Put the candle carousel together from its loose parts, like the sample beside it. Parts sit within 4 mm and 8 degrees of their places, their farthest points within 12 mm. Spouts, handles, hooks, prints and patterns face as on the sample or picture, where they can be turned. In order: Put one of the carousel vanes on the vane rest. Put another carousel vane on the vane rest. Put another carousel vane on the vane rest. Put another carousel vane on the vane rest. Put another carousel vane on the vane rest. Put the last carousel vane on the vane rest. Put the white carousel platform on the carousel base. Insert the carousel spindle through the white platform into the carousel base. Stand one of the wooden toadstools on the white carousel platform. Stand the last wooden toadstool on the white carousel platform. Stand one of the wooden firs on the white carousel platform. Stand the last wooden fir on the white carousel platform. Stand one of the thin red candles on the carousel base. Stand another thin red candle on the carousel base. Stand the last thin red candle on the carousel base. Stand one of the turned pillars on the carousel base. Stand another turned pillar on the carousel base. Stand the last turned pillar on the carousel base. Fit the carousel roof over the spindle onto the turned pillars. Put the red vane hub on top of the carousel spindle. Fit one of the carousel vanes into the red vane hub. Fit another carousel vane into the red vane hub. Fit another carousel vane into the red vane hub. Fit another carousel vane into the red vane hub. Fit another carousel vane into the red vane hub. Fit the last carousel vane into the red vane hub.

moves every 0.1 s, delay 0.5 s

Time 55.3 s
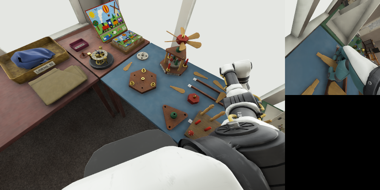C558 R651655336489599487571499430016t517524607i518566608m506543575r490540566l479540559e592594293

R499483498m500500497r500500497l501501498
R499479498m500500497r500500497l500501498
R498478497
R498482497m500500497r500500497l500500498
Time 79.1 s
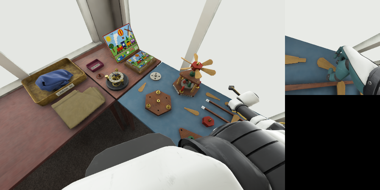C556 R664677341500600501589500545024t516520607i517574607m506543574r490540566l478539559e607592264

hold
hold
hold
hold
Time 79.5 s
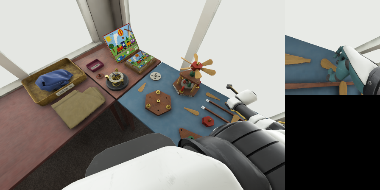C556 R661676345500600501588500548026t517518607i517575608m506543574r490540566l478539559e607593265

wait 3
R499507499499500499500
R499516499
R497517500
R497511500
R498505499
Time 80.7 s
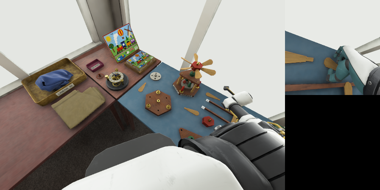C556 R660683345500600500587500548027t517518607i517576607m506543574r490540566l478539559e601600269

Ri500495500
Ri500495500
Ri500495500
Rt500501500i500495500
Rt500503500i500498500
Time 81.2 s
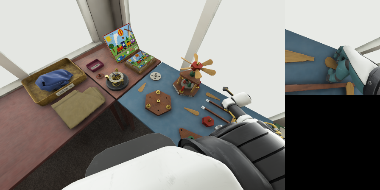C556 R661684345500600500587500548025t517519607i517575607m506543574r490540566l478539559e600601269

Rt500501499
Rt501504498i501496498m500500497r500500497l500500498
Rl501500497
R498497500t500505498i501494497m500500497r500500497
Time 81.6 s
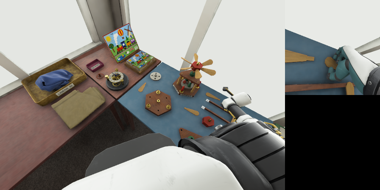C556 R661684345500600500588500548018t517523607i517568608m506543574r490540566l478539559e600601269

R498494500m500500497r500500497l501501497
R498490499i501493497m500500497r500500497
R499485499t500505498m500500497r500500497l500500498
R499481499m500500497r500500497l500500498
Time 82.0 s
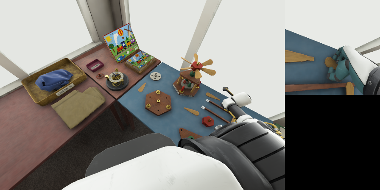C556 R661684345500600500588500548017t517524607i517568608m506543572r490540564l478539558e600600269

R498479500m500500497l500500498
R498479500m500500497r500501497l500501498
R498486500
R498493499m500501498l500501499
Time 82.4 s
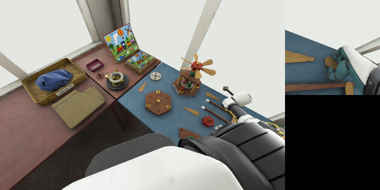C556 R660682345500600500588500548017t517524607i517568608m506543569r490540561l479540555e602599268

Rr499501499l500501499
hold
R499497499500501500500
R502493493499508500500m500501499r500502499
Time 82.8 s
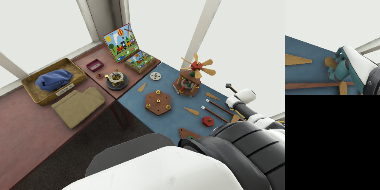C556 R660675345501600500588500548017t517524607i517568608m506543565r491540558l479540553e608591265

R505489486498517500500
R507489480498525501500
R508491476498529501500
R507494474499530500500
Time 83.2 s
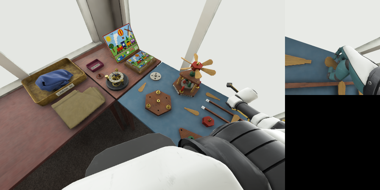C556 R660673345500600500588500548017t517524607i517568608m506544563r490541556l478541551e609590265

R507495473499530500500
R506496471499530500500
R505496470499530499500
R504497470499530499500
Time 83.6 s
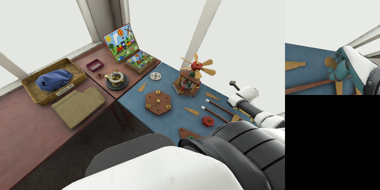C556 R663671340499600498596501527018t517524607i517568608m506545562r490543556l478542551e611586265

R503499471500529499500
R502501472500527498500
R501502474500525498500
R500502479501520499500
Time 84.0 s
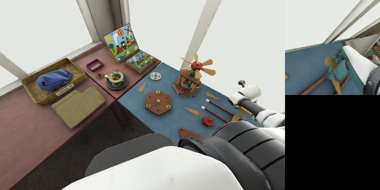C556 R666670328498600498599502483018t517524607i517568608m506545562r490543556l478542551e611584266

R500502484501514499500
R499502489500509499500
R498501493500505500500
R498499496500502500500
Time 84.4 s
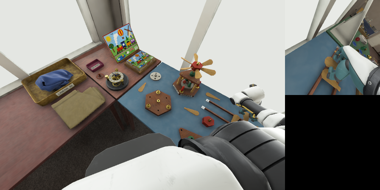C556 R668671316499600498583500444018t517524607i517568608m506545562r490543556l478542551e610586267

R498497498t499505498i502492497
hold
hold
hold
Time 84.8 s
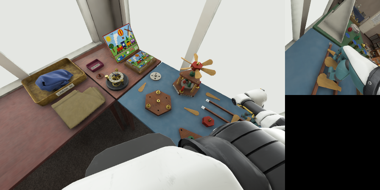C556 R669673309500600500567500426018t517524607i517568608m506545562r490543556l478542551e609588267

hold
hold
R499505498
R499513498501501499500
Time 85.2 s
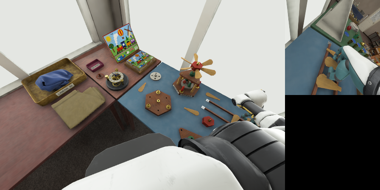C556 R669673309500600500566500425018t517524607i518568608m506545562r490543556l478542551e609588267

R497515498
R497509499t500504499i501494498
Rt500501499i500498499
Rt500499500i500501500
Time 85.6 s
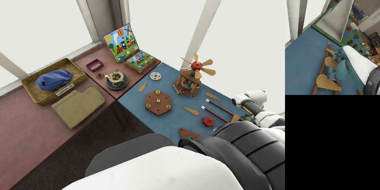C556 R669673309500600500566500425018t516524607i518568608m506545562r490543556l478542551e609588267

R498497499t500496500i500503500
Rt499494501i499506500
Rt499494500i499508500m500499505r500498504l500500503
Ri499506499m500498507l500499503
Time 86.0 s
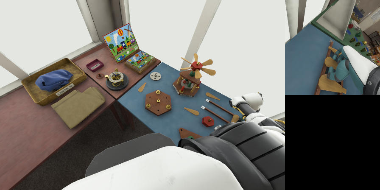C556 R669680308500600501565500424018t516524607i518568608m506545562r490543556l478542551e604595269

Rm500499508r500498507l501498506
R498496499m500500506r500500504l500499503
R498489499m500500505r500500504l500500503
R498482499t501500500l500500502
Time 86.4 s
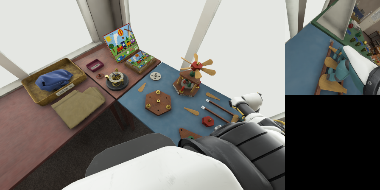C556 R669680308500600501565500424025t516519607i517573608m506545563r490543556l478542551e604596270

R499480499r500500502
R498483499r500500502
R497488500l501500501
Rr500499501
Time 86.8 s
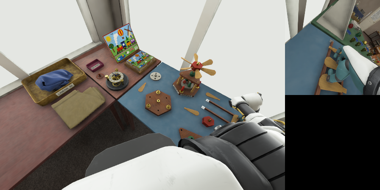C556 R669679308501600501565500424029t515517607i517577607m506544573r490541563l478540557e605594269

Rl500499501
Rl500499501
R498496500499498500500t500506499i500495500
R496489508499491502500
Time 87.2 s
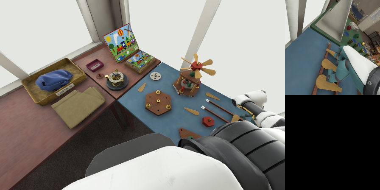C556 R669673308501600501565500424029t516517607i517577607m506543574r490541565l478540558e609587266

R494482518499482503500i500495500
R491481526499475504500t500501500i500499500l500500499
R488485529499471505500i500499500l501500500
R486489529500470505500t500498500i500498500
R486492529500470504500t501500500i500499500
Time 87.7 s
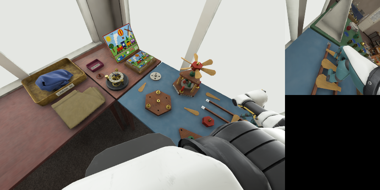C556 R669673308500600500566500425027t516518607i517576607m506543574r490540566l479539560e610586266

R485495529501470503500
R484497529502470503500t500501500
R483499529502469502500
R483501529503470501500
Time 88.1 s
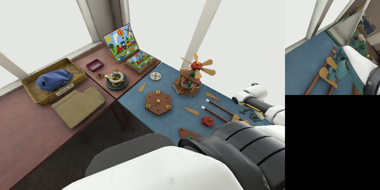C556 R665666320494600497590504456021t516522606i517572607m506543574r490540566l479539560e615573268

R482503529503470501500
R481504529504470500500
R480506529504470499500
R479508528504471498500
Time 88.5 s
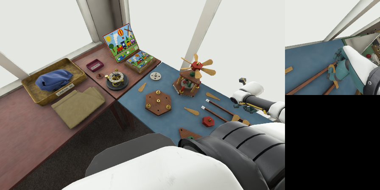C556 R660666331491599495599509494020t517522606i517571607m506543574r490540566l479539560e616571268

R477509528504472497500
R477509527504475496500
R481507522503481497500
R485506516502487498500
